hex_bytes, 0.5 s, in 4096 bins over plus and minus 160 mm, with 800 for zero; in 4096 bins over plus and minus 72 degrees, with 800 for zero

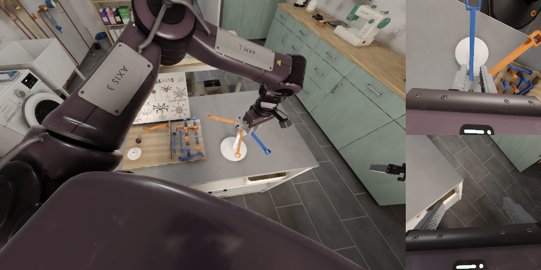R 568 386 108, 40 83 39, 86 -20 -47, 110. L 207 474 327, -1 100 0, -90 -1 -43, 24. Base. Head 22 57. Camera 1609, 0 84 54, 100 0 0

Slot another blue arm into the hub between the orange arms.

7FD8017FD800800800000653BD27698037FEB15C8A800800800800800
